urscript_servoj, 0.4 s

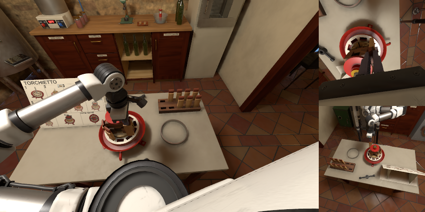R joints -74 100 76 138 74 92 39, 550 17 254, 0 1 -100, -97 26 0, 9. Torso joints 687. Base. Camera 242 -25 693, 60 -21 -77, -33 -95 0
servoj([-1.2878, 1.7438, 1.3313, 2.4119, 1.2829, 1.6019, 0.6818])
rq_move(235)
set_torso([0.687])
set_base([0.000, 0.000, 0.0000])

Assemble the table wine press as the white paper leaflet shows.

servoj([-1.4418, 1.6778, 1.4108, 2.3883, 1.3864, 1.6095, 0.8725])
rq_move(254)
set_base([0.000, 0.000, -0.0001])
